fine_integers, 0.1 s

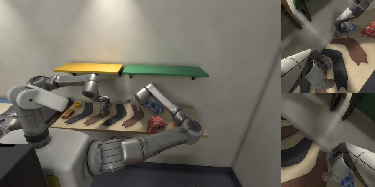R 627 -298 73, 25 3 -97, 96 12 25, 39, tips 14 23 134, 25 78 135, 6 79 135, -11 79 131. L 512 -90 95, 0 0 -100, -97 26 0, 39, tips 14 -23 134, 25 -78 135, 7 -79 136, -11 -79 131. Base. Camera -303 -360 622, 91 4 -42, 5 -100 2
62729,-29843,7345,19638,22165,2768,3917,1408,2328,13412,2475,7834,13533,637,7895,13508,-1123,7921,13136,51248,-9017,9486,-19082,24912,10,3921,1404,-2309,13423,2490,-7842,13530,651,-7858,13557,-1120,-7932,13132,0,0,0

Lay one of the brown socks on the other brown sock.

63686,-29604,6822,19561,22168,2860,3946,1378,2301,13414,2471,7865,13504,635,7903,13481,-1126,7910,13137,51088,-9292,9295,-18973,24996,32,3936,1394,-2335,13405,2487,-7850,13528,630,-7850,13580,-1123,-7921,13133,2,15,0
